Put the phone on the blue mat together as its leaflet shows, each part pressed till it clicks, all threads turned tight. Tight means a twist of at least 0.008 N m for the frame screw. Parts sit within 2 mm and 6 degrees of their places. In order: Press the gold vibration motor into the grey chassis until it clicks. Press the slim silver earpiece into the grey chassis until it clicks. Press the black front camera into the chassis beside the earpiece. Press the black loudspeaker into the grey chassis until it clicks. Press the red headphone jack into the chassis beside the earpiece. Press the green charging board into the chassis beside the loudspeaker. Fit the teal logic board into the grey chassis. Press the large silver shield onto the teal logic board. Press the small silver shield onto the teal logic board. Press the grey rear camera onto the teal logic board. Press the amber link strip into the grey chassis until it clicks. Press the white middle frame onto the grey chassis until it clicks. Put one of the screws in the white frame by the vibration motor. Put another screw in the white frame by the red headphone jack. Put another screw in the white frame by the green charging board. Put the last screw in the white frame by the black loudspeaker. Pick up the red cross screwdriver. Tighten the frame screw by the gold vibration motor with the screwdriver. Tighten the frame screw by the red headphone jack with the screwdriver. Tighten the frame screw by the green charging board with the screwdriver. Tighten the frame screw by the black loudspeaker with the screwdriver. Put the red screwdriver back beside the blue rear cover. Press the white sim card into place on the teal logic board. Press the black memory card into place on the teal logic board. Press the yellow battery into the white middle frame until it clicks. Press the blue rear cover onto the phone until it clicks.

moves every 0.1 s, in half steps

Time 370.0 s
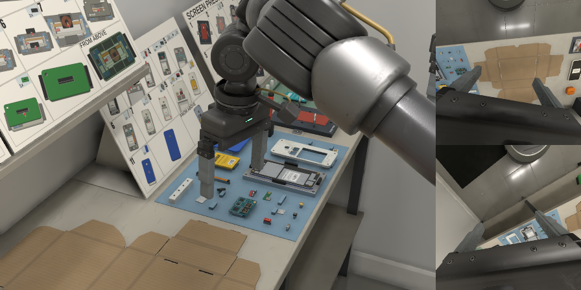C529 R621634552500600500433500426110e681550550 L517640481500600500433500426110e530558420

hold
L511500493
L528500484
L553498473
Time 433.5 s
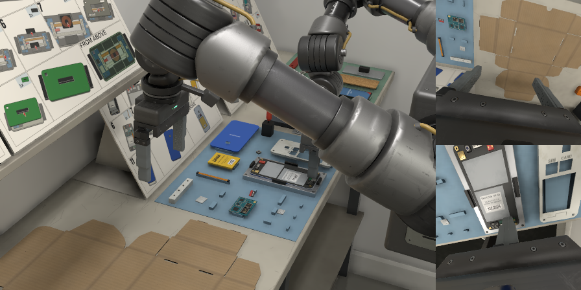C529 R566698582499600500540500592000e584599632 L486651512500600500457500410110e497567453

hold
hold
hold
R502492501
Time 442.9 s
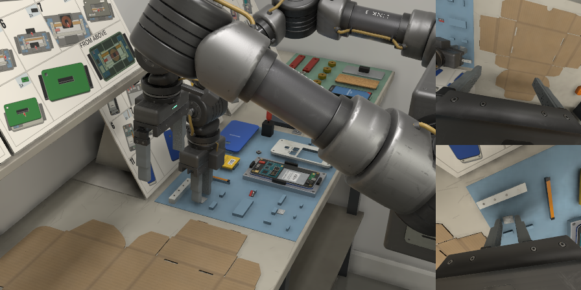C529 R504700560500600500552500585027e549603591 L486651512500600500457500410110e497567453

hold
hold
hold
hold
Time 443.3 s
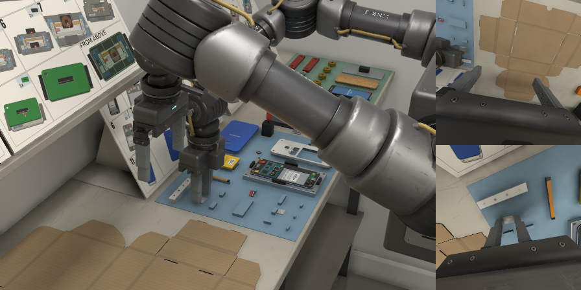C529 R504700560500600500552500585027e549603591 L486652512500600500457500410110e497567453

hold
hold
R500504500
R500508500
R502510501
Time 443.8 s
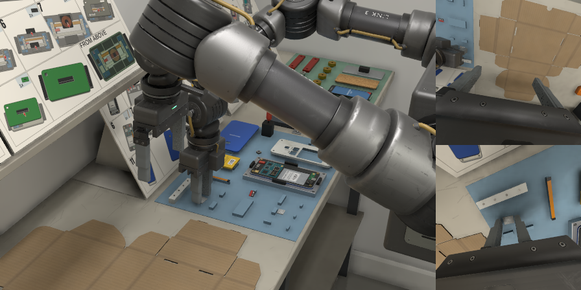C529 R504701560500600500552500585027e549603591 L486652512500600500457500410110e497567453

R500508500
R500504500
hold
R500500500
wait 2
R500500500500500500473
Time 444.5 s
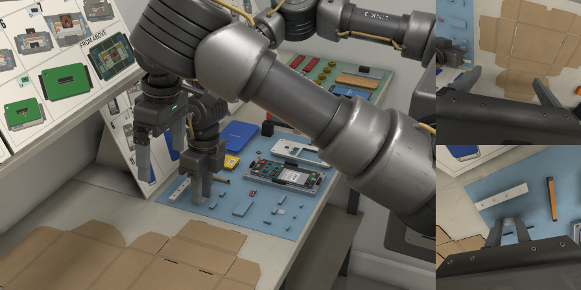C529 R504702560500600500552500585027e549604591 L486652512500600500457500410110e497567453

hold
hold
hold
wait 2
R500482500
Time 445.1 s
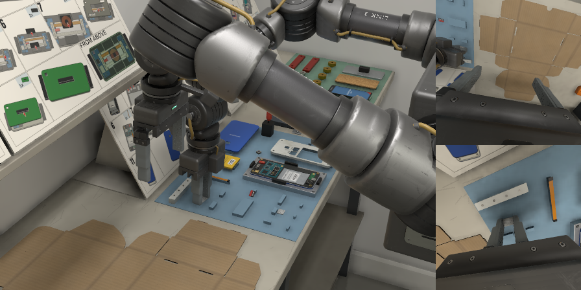C529 R504702560500600500552500585021e549604591 L486652512500600500457500410110e497567453

R506462502
R526448519500498500500e520450529
R553450536501494498500e535450555
R580466558501490498500e550460577
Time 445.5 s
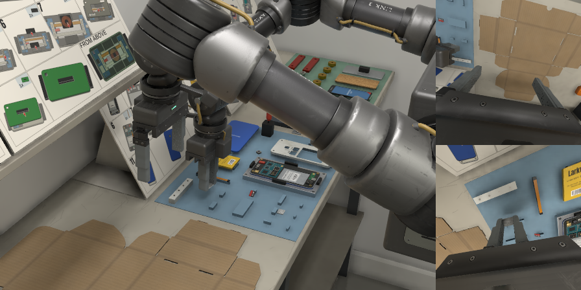C529 R509693563499600500551500586021e553596597 L486652512500600500457500410110e497567453

R598488570498490499500
R606500576498490499500
R604504572500490497500
R593508563501490498500
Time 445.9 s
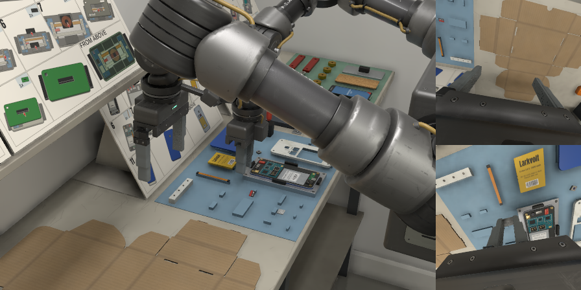C529 R529692578499600500544500590021e567593616 L486652512500600500457500410110e497567453

R573516550500492500500
R543524530500494500500
R515526513
R502518501
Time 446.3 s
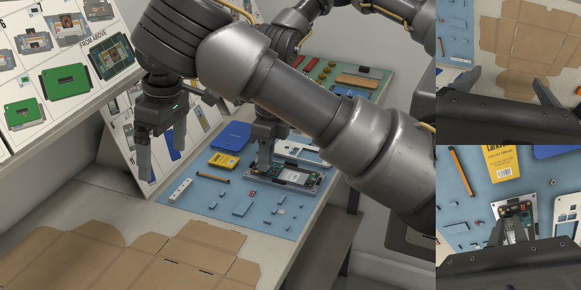C529 R539696585499600500540500592021e575596624 L486651512500600500457500410110e497567453

hold
hold
hold
hold
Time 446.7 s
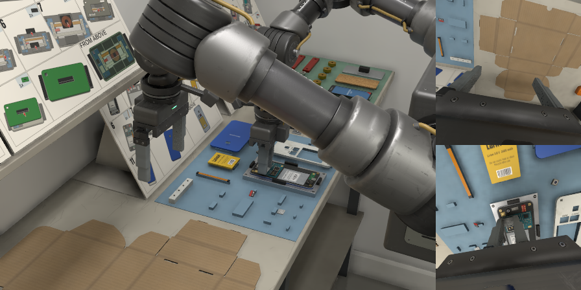C529 R539697585500600500540500592021e574596624 L486651512500600500457500410110e497567453

hold
hold
R500502500
R502504501
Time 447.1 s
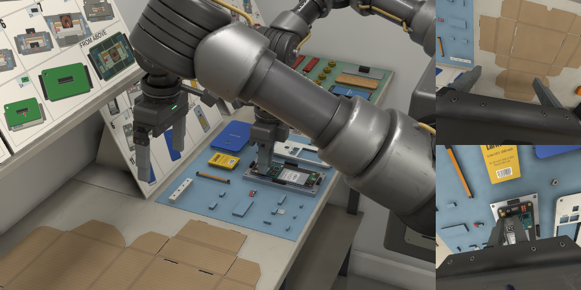C529 R539697585500600500540500592021e574597624 L486652512500600500457500410110e497567453

R502506501
R500504500
hold
R500500500500500500510
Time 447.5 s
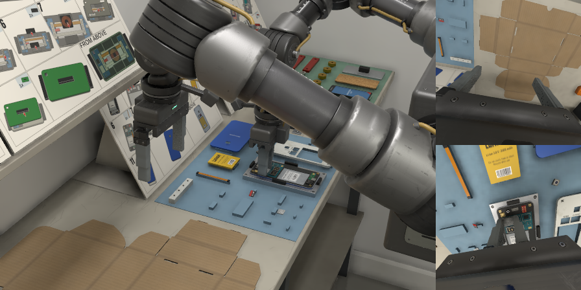C529 R539698585500600500540500592021e574597624 L486652512500600500457500410110e497567453

R500500500500500500507
hold
hold
hold
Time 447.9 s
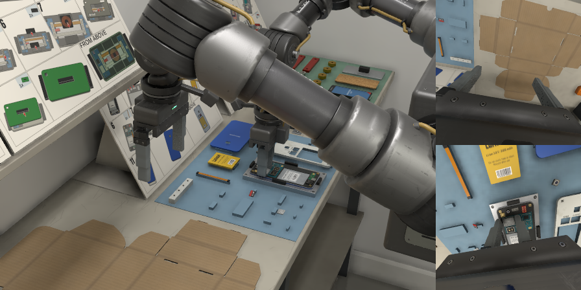C529 R539698585500600500540500592028e574597624 L486652512500600500457500410110e497567453

hold
R500496500e498490496
R500492500
R501492498
R504496498
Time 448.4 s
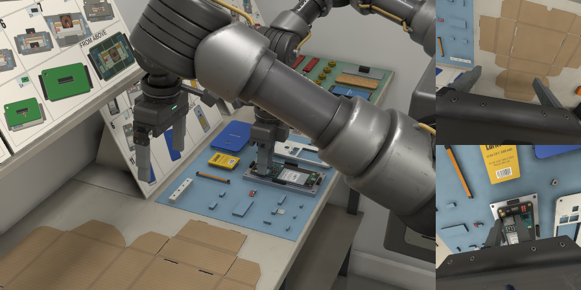C529 R539697585500600500540500592028e574596624 L486652512500600500457500410110e497567453

hold
hold
R500500500500500500472
hold
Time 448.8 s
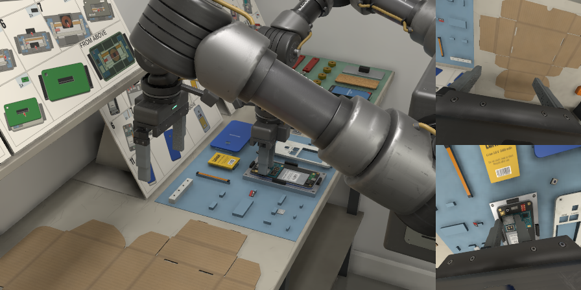C529 R540697585500600500540500592028e574595624 L486652512500600500457500410110e497567453

hold
hold
hold
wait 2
R500502500
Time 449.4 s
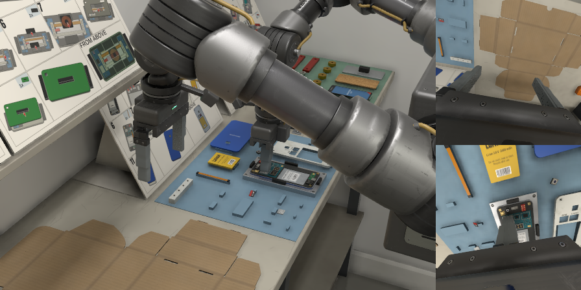C529 R540697585500600500540500592000e574595624 L486652512500600500457500410110e497567453

R500504500
R500508500
R500510500
R500514500
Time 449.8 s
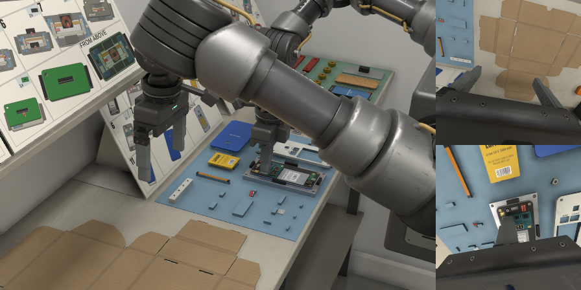C529 R539698585499600500540500592000e574596624 L486651512500600500457500410110e497567453

R502516501
hold
hold
hold
R502494501
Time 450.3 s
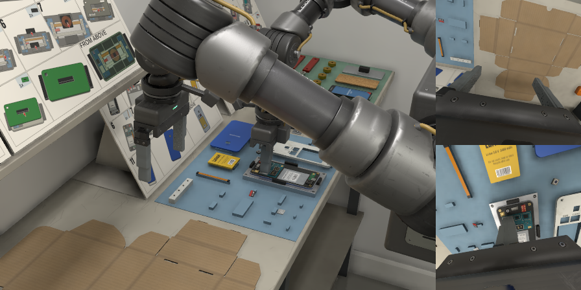C529 R540698585499600500540500592000e574596624 L486651512500600500457500410110e497567453

R504474493500500497510
R508464452498498499509
R519470404500498500517
R526482374500496500500
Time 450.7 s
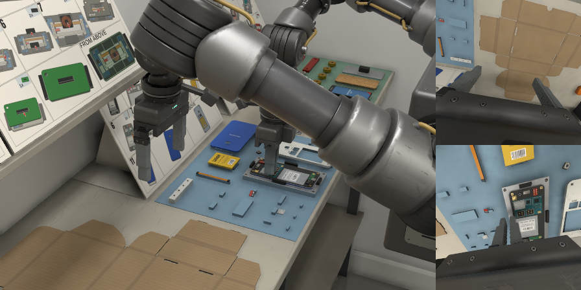C529 R542692573500600500539500592008e571593620 L486651512500600500457500410110e497567453

R527496369501496498514e427494419
R524516385e429510416
R518534412500498500500e444526433
R512540450e466534462
